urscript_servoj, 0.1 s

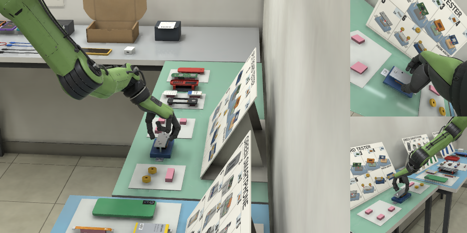R joints -11 38 85 -74 92, 331 -515 53, -3 0 -100, 9 -100 0, 44, tips 15 17 125, 24 76 125, 6 76 125, -10 40 66. Torso joints 892. Base. Camera -1255 -899 869, 89 19 -42, 20 -98 -2
servoj([-0.1940, 0.6582, 1.4758, -1.2920, 1.5977])
rq_move(139)
set_thumb([0.015, 0.017, 0.125])
set_index([0.024, 0.076, 0.125])
set_middle([0.006, 0.076, 0.125])
set_ring([-0.010, 0.040, 0.066])
set_torso([0.892])
set_base([0.000, 0.000, 0.0000])

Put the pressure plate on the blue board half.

servoj([-0.2636, 0.6923, 1.5553, -1.2988, 1.6638])
set_middle([0.007, 0.076, 0.125])
set_base([0.000, 0.000, -0.0001])
